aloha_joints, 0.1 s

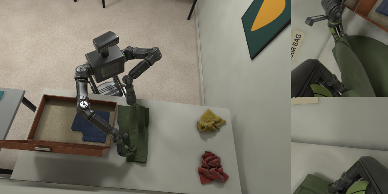R joints 96 25 -112 53 -107 30 -82, 774 -172 81, 40 54 -74, 81 -58 1, 0, tips 13 38 125, 22 50 126, 5 51 125, -13 47 122, -28 49 109. L joints 132 19 -109 109 83 -66 49, 470 16 204, 22 31 -92, -81 59 1, 0, tips 14 -36 125, 22 -52 126, 3 -51 126, -12 -47 122, -28 -49 109. Torso joints 291. Base. Camera 940 -310 1516, -33 30 -90, 52 85 10
[2.298, 0.340, -1.896, 1.895, 1.456, -1.158, 0.849, 0.00, 0.014, -0.036, 0.125, 0.022, -0.052, 0.126, 0.003, -0.051, 0.126, -0.012, -0.047, 0.122, -0.028, -0.049, 0.109, 1.673, 0.429, -1.949, 0.926, -1.875, 0.520, -1.434, 0.00, 0.013, 0.038, 0.125, 0.022, 0.050, 0.126, 0.005, 0.051, 0.125, -0.013, 0.047, 0.122, -0.028, 0.049, 0.109, 0.291, 0.000, 0.000, 0.000]

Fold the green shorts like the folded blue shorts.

[2.320, 0.261, -1.917, 1.923, 1.394, -1.206, 0.918, 0.00, 0.020, -0.075, 0.105, 0.019, -0.030, 0.116, 0.005, -0.040, 0.119, -0.012, -0.047, 0.122, -0.028, -0.050, 0.109, 1.667, 0.444, -1.948, 0.943, -1.903, 0.493, -1.396, 0.00, 0.020, 0.077, 0.105, 0.018, 0.029, 0.116, 0.005, 0.040, 0.119, -0.013, 0.048, 0.122, -0.028, 0.050, 0.109, 0.291, 0.000, 0.000, 0.000]
